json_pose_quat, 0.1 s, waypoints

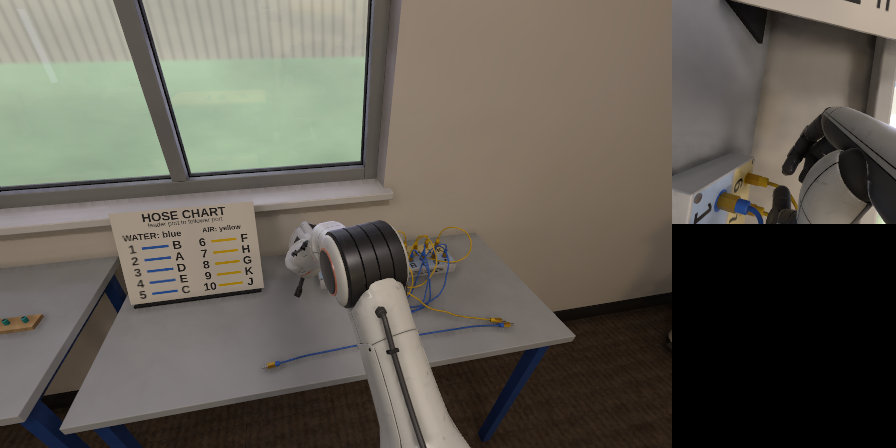R 882 37 94, 52 -64 -56, 79 61 3, 6, tips 24 47 154, 25 87 156, 9 62 102, -14 58 89, -30 55 82. Base. Camera 30 141 774, 82 -15 -56, -18 -98 0
{"arm": {"position": [0.882, 0.037, 0.094], "rotation": [0.426, 0.395, 0.791, -0.193], "gripper": 0.006, "thumb": [0.024, 0.047, 0.154], "index": [0.025, 0.087, 0.156], "middle": [0.009, 0.062, 0.102], "ring": [-0.014, 0.058, 0.089], "little": [-0.030, 0.055, 0.082]}, "base": [0.000, 0.000, 0.000]}

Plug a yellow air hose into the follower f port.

{"arm": {"position": [0.859, 0.057, 0.127], "rotation": [0.427, 0.392, 0.792, -0.193], "gripper": 0.010, "thumb": [0.024, 0.044, 0.154], "index": [0.024, 0.089, 0.156], "middle": [0.009, 0.062, 0.105], "ring": [-0.014, 0.058, 0.092], "little": [-0.030, 0.055, 0.085]}}
